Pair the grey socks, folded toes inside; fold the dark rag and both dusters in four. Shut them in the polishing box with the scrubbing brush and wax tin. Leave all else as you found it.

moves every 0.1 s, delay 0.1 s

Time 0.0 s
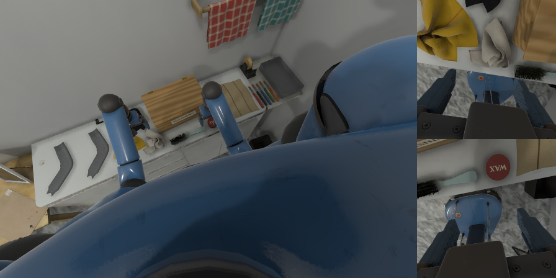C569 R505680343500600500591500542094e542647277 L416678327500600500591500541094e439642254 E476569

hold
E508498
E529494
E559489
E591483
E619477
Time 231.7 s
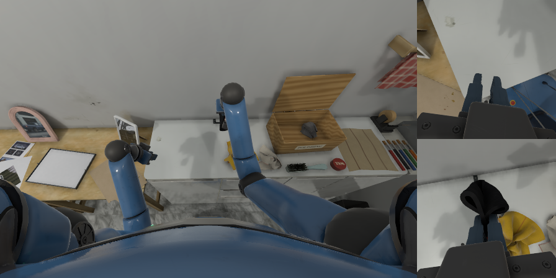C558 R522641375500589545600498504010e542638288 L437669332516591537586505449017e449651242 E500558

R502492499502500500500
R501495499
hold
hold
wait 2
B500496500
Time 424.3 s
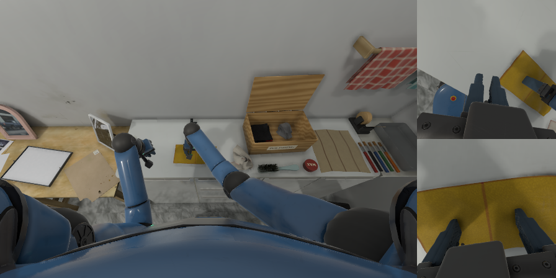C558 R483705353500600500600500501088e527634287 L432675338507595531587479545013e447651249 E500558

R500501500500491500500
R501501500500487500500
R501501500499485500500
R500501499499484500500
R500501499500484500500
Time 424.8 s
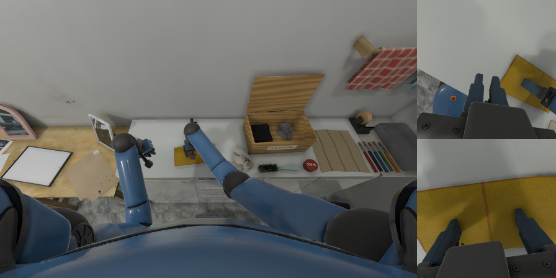C558 R484705353500600499598500522088e527634287 L432675338507595531587479545013e447651249 E500558

R501501500500484500500
R501501500500484500500
R500501499500484500500
R500501499500483500500
R500502499500483500500
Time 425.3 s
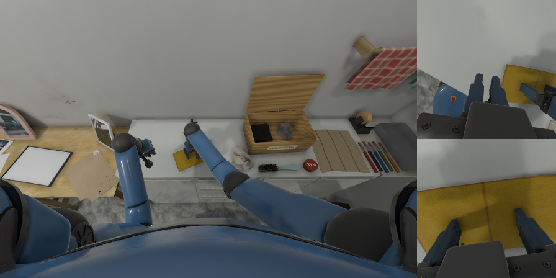C558 R484705352500600500587500550088e527635287 L432675338507595531587479545013e447651249 E500558

R501502499500484500500
R501501499500484500500
R501501499500484500500
R500501499500484500500
R500501499500484500500
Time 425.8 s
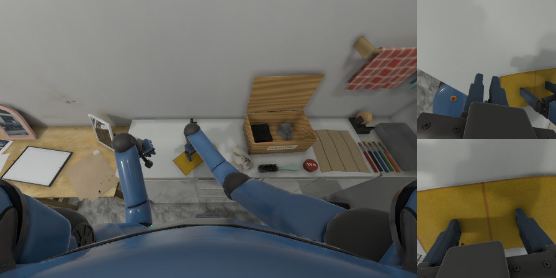C558 R484705352500600500568500573088e528635286 L432675338507595531587479545013e447651249 E500558

R501501498500484500500
R501501497500484500500
R500501497500484500500
R500501496500484500500
R501501496500484500500
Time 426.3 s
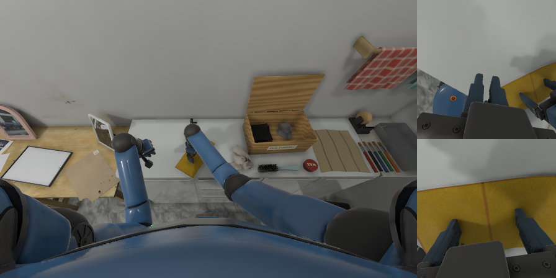C558 R484705351500600500543500590088e528636285 L432675338507595531587479545013e447651249 E500558

R501501495500483500500
R501501494499483500500
R500501494499484500500
R500501495500484500500
R500501495500486500500
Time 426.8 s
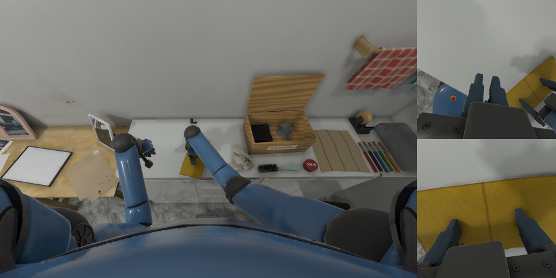C558 R484705348500600500514500599088e529637283 L432675338507595531587479545013e447651249 E500558

R501501496500490500500
R501501497500494500500
R500501499500497500500
hold
hold
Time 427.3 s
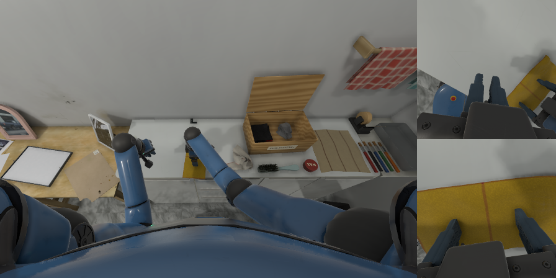C558 R484705347500600500501500600088e530638282 L432675338507595531587479545013e447651249 E500558

R500498500
R501495499
R501491497502500500500
R500489496
R500492496
hold
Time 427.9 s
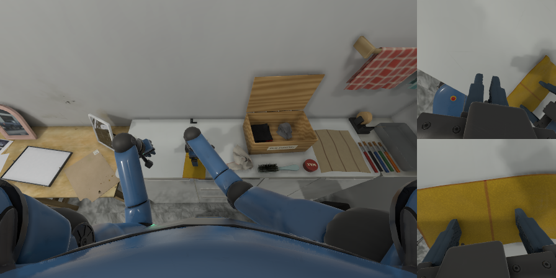C558 R484702346500600502500498600088e531639279 L432675338507595531587479545013e447651249 E500558

hold
hold
hold
R499493495503500500460
R499488488506500500460
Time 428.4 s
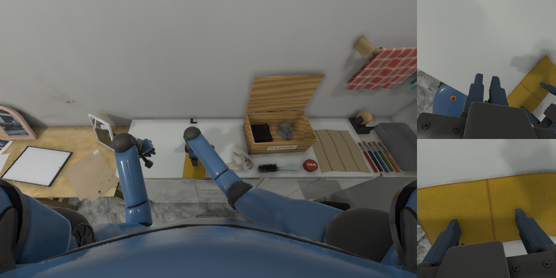C558 R485701345500600502500498600088e531640279 L432675338507595531587479545013e447651249 E500558

R500489482506500500460
R500491478505501500500
R500493477504500500460
R500495477504500500471
R500497478504500500500
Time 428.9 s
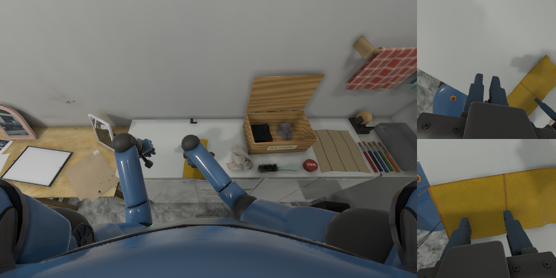C558 R484696336500599512501488599048e536645268 L432675338507595531587479545013e447651249 E500558

R499499479504500500500
R500501481504500500500
R500503482504500500500
R500505483504500500500
R500507485504500500500
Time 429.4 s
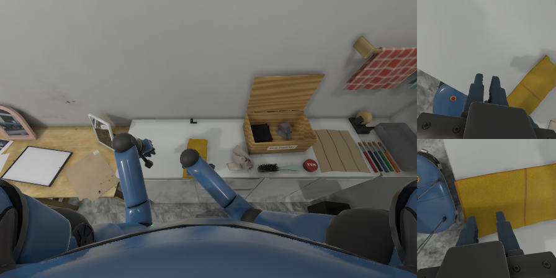C558 R484696324500598520501480598032e541648258 L432675338507595531587479545013e447651249 E500558

R500506488503500500500
R500505492
R499503496501500500500
hold
hold
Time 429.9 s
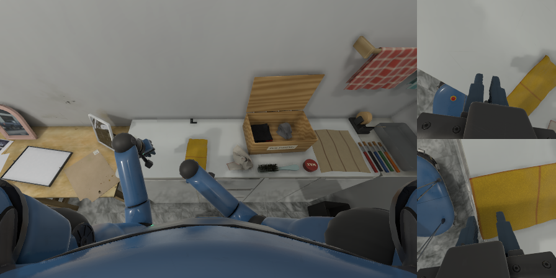C558 R484698319500597525501475597032e545650253 L432675338507595531587479545013e447651249 E500558

hold
R501503500
R500506500
R500509500499500500500
R500510500
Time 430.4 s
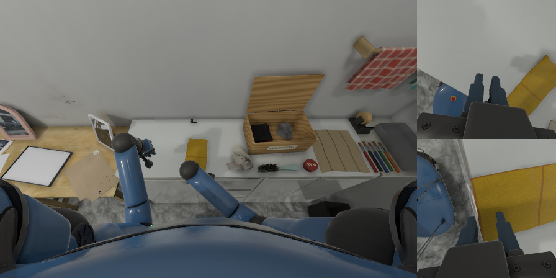C558 R484700319500597525501475597032e545650253 L432675338507595531587479545013e447651249 E500558

R500510500
R500508500
R500504500
hold
hold
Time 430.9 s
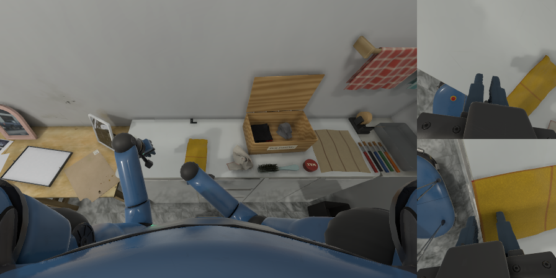C558 R484704319500597524501476597032e545650253 L432675338507595531587479545013e447651249 E500558

hold
R500500500
R500502500
R500504500
R500504500
R499503500
R499504500
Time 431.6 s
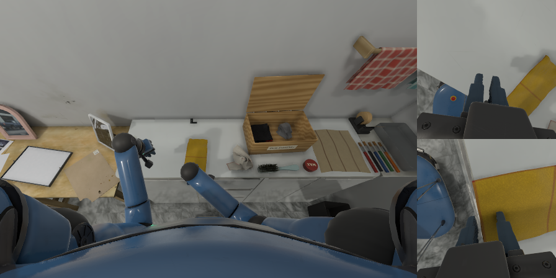C558 R484706319500597524501476597032e545650253 L432675338507595531587479545013e447651249 E500558

hold
R500500500
hold
hold
hold
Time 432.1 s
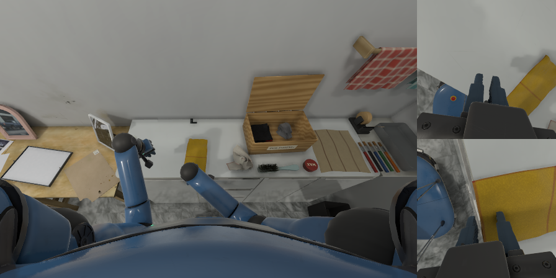C558 R484706319500597524501476597032e545650253 L432675338507595531587479545013e447651249 E500558

R501500499
hold
hold
hold
R500500500499500500491
hold
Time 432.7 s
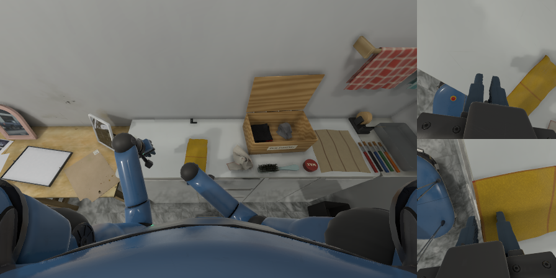C558 R484706319500597524501476597032e545650253 L432675338507595531587479545013e447651249 E500558

hold
hold
R500501499500500499491
hold
R500502499500500500494
